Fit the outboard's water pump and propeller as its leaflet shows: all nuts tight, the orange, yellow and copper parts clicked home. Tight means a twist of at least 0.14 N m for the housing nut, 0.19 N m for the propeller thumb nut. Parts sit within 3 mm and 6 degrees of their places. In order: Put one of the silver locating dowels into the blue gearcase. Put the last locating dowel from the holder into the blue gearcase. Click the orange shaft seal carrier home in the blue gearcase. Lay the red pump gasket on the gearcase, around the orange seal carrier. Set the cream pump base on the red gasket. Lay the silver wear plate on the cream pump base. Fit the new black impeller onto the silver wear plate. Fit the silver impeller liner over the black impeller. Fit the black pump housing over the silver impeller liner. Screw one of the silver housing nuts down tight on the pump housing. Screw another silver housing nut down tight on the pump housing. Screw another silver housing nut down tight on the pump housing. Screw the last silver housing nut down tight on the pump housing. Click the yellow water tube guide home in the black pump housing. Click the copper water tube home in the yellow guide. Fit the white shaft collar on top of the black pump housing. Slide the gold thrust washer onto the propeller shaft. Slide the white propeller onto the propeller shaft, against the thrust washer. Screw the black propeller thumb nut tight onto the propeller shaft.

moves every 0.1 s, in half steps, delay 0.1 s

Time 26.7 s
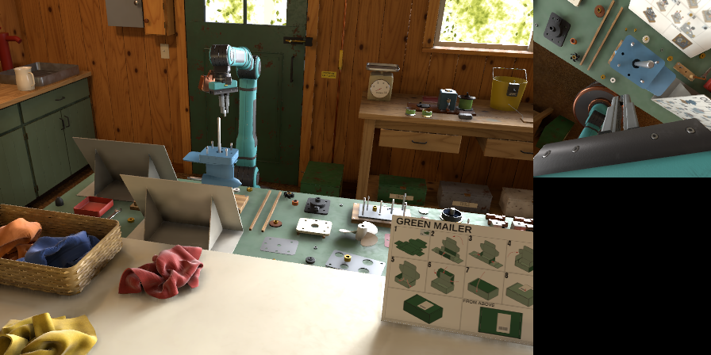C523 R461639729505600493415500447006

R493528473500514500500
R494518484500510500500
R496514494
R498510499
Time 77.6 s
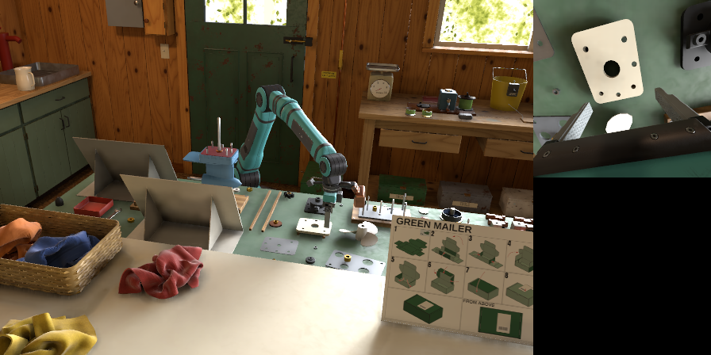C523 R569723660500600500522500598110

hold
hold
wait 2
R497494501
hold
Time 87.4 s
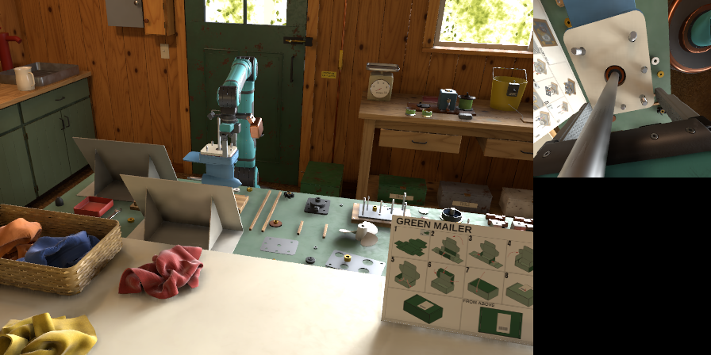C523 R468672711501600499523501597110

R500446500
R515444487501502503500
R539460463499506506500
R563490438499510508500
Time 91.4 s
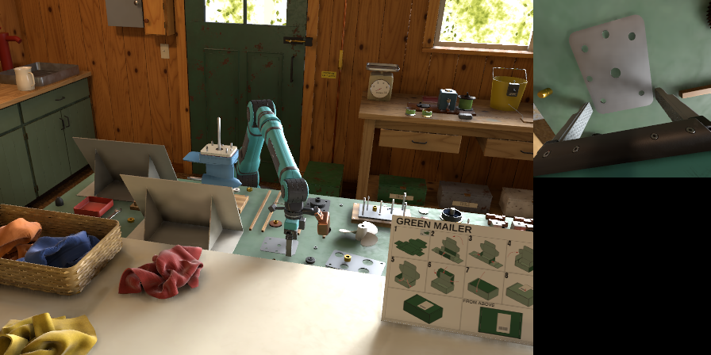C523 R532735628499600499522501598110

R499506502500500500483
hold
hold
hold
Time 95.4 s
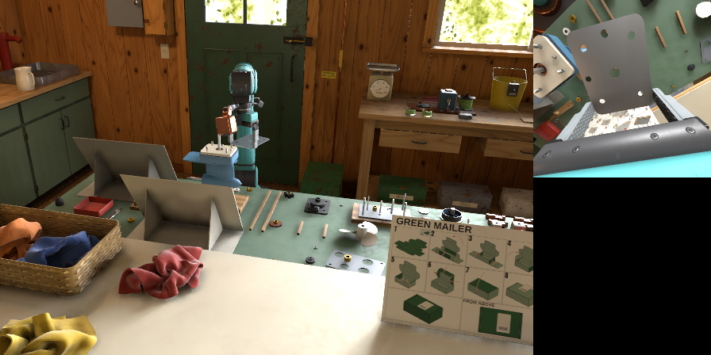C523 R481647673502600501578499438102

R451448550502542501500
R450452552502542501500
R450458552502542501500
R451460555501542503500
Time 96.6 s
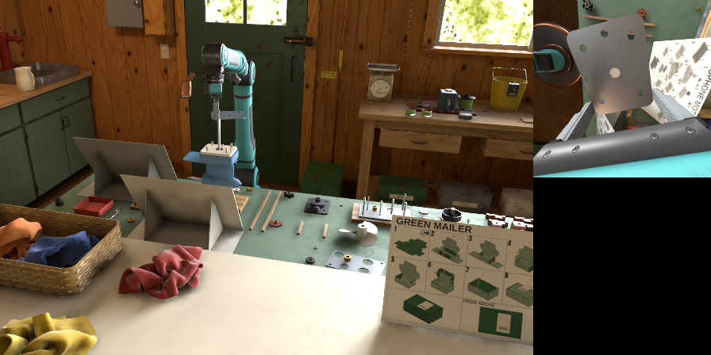C523 R454630704500600500504500400102

R464496550500530500500
R470498543500526500500
R477498536500520500500
R483498528500516500500
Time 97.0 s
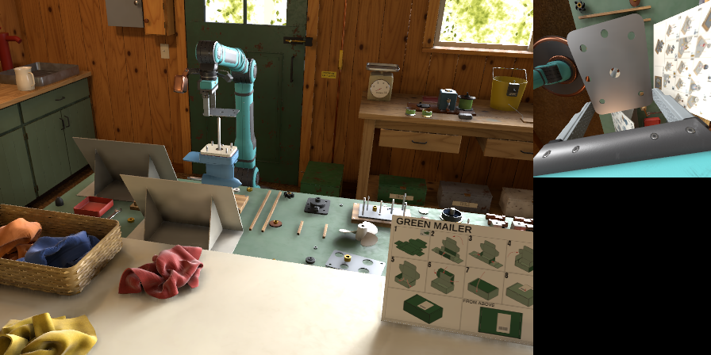C523 R448630713500600500485500401102

R489498519500510500500
R492504512
R497506507500502500500
R500508504
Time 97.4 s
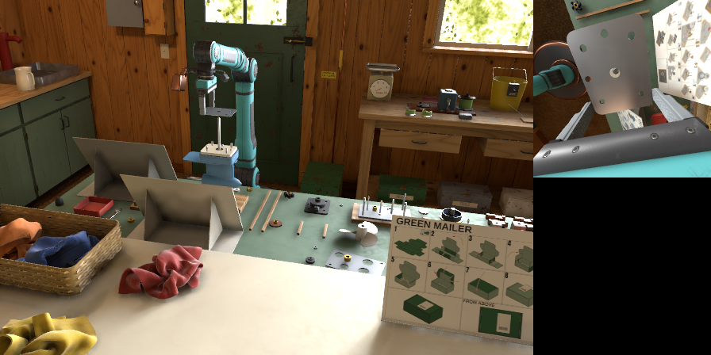C523 R445631716500600500479500402102

R500506504
R500506504
hold
hold
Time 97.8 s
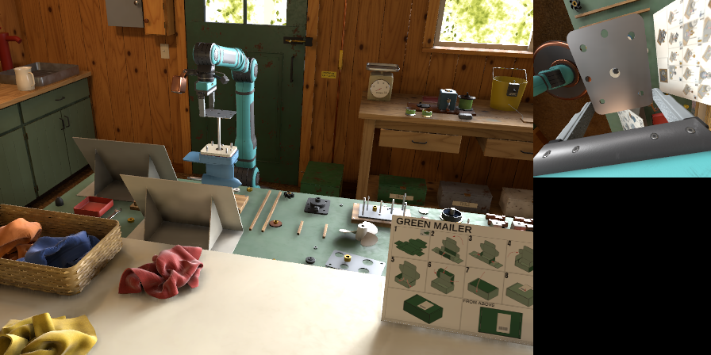C523 R445633717500600500478500402102

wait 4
R501498503
hold
hold
hold
R502504501499500497500
R502512501
R502518501
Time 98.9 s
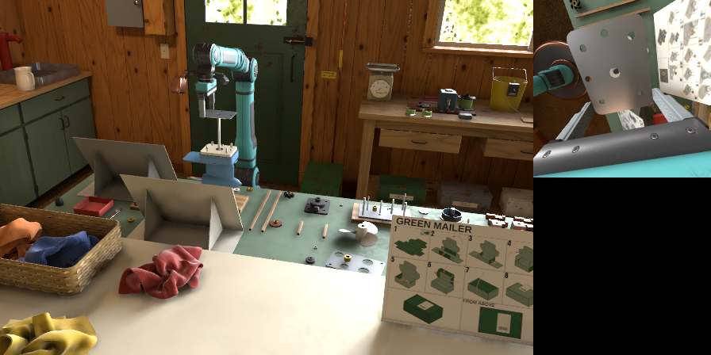C523 R446634717500600500478500402102

R502518501
R502528501
R501540503
R499558502
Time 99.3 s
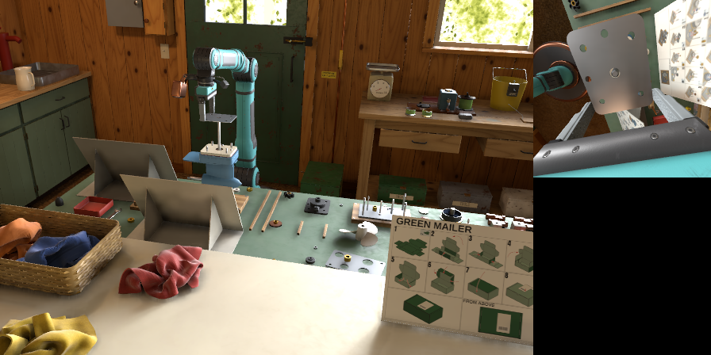C523 R446639716500600500478500402102

R499572502
R499578502
R501574503
R501564503
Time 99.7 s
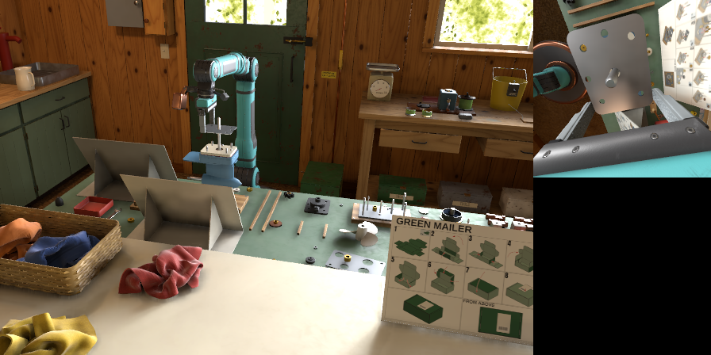C523 R445653716501600500478500402102

R501552503
R501538503
R501526503
R501518503
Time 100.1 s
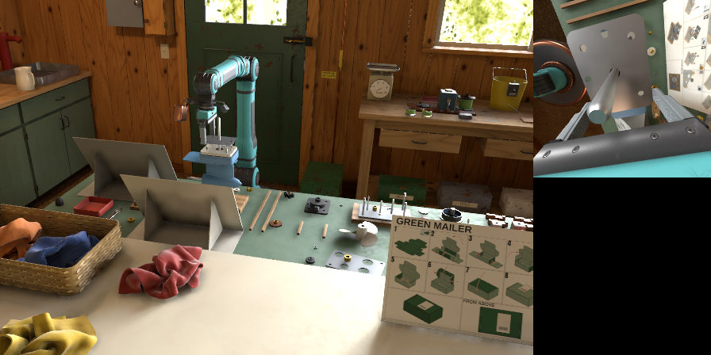C523 R445663716500600500478500402102

R502516501
R502516501
R501518503
R501518503
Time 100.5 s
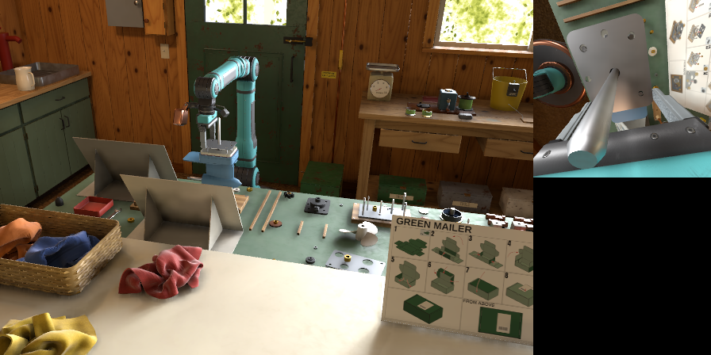C523 R446667716500600500478500402102

R501516503
R499512502
R501510503
hold
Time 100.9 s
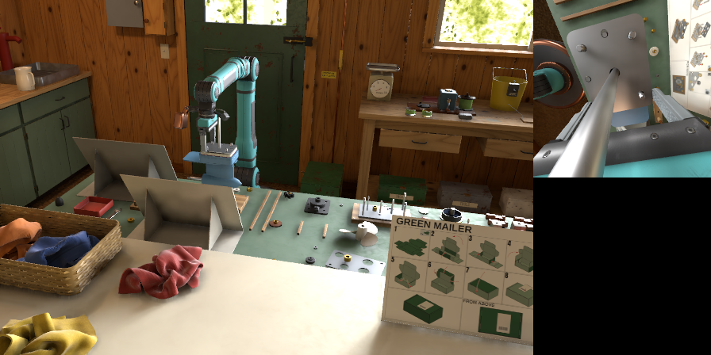C523 R445670716500600500478500402102

hold
hold
R500500500500500500510
hold
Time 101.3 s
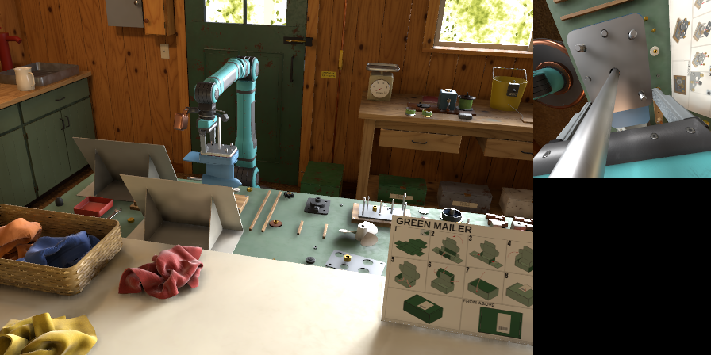C523 R446671717500600500478500402102

hold
hold
R501496503
R501488503
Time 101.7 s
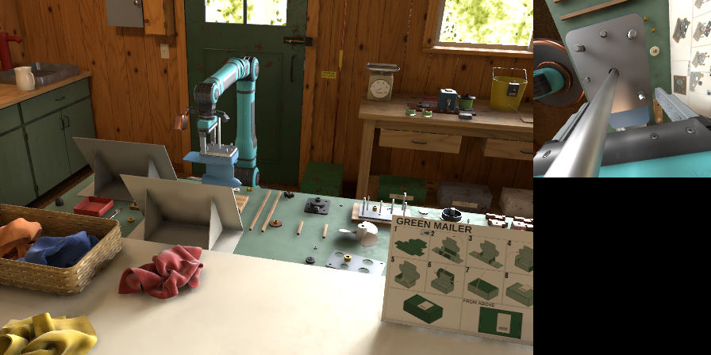C523 R446671716500600500478500402110

R501476503
R502454505
R504440511498502499460
R512446541492504494460
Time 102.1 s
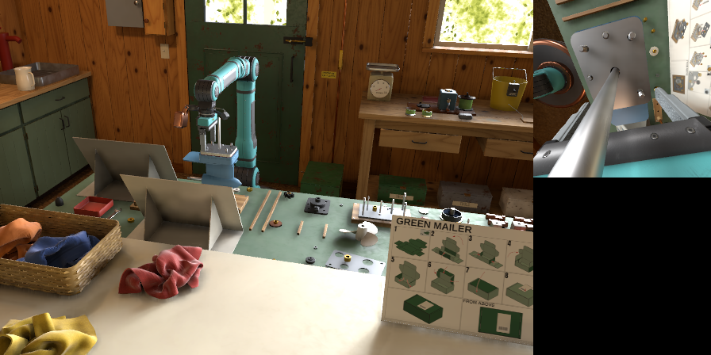C523 R446666717500600500478500402110

R523466572487508490460
R543486594481514483500
R562500596480518480500
R582512585479524479500
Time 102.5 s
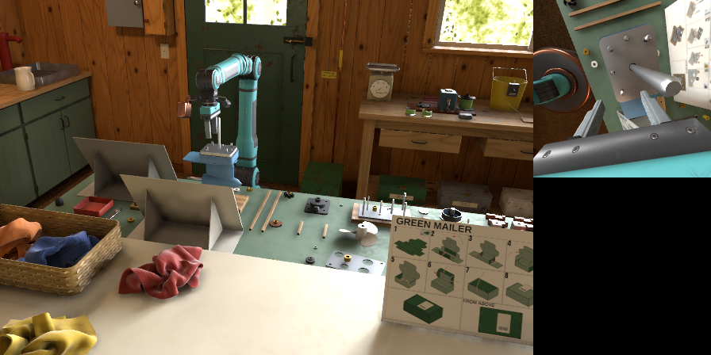C523 R451660729508599491472493404064

R596518569480528480500
R606530552483528479500
R609542536488526479500
R607554522491522481500
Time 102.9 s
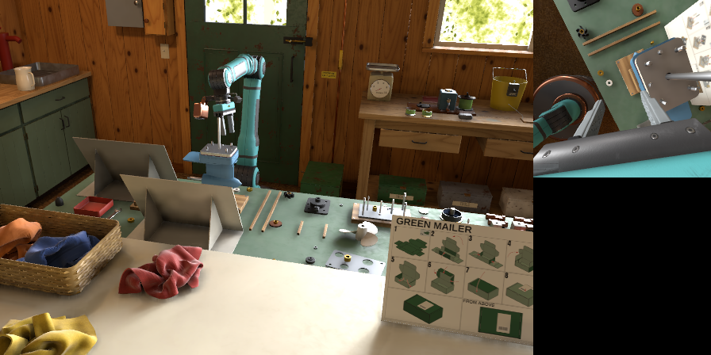C523 R469665741517596476454487412064

R604564512492520483500
R601572504496516485500
R599576499497512488500
R595580493499510488500
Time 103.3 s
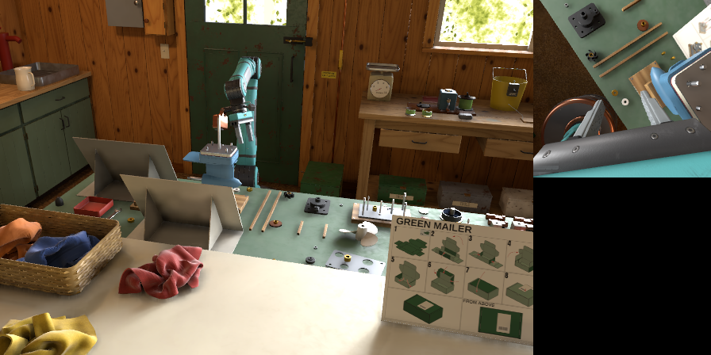C523 R489677743523592470442488419064

R594582490500508489500
R592584486502508490500
R590586486501506492500
R586586484501506492500
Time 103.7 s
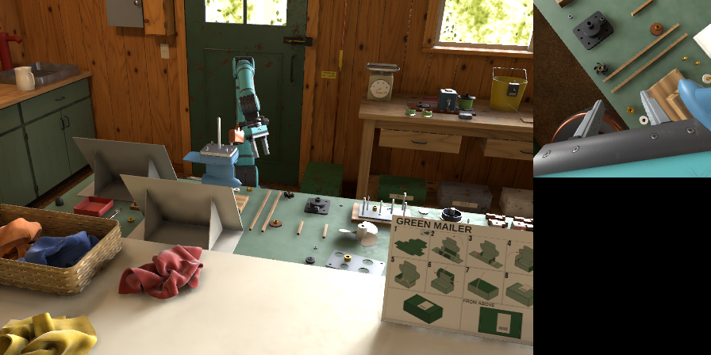C523 R506693741527591469437492423064

R586586484503506493500
R581582481503504493500
R574578483502502495500
R564566485502502495500
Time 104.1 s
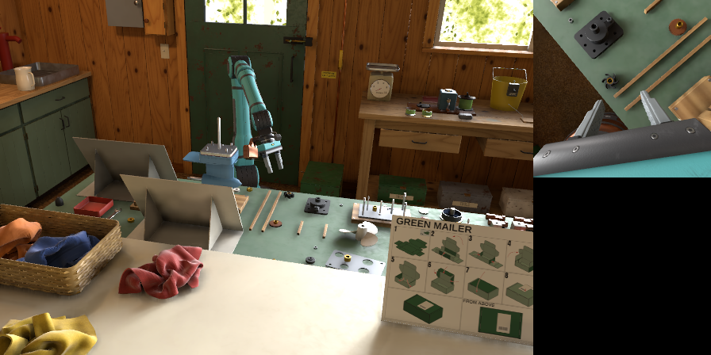C523 R521709737530590469434496425064

R556558488
R544544489502502496500
R535534491
R524522495502502496500
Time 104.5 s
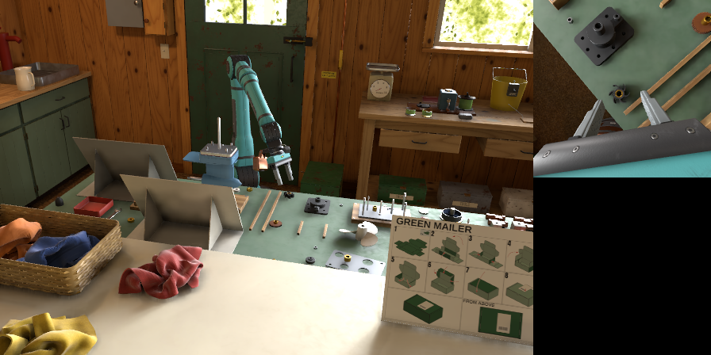C523 R531720735531590470432499426064

R514516498
R507506499
hold
hold
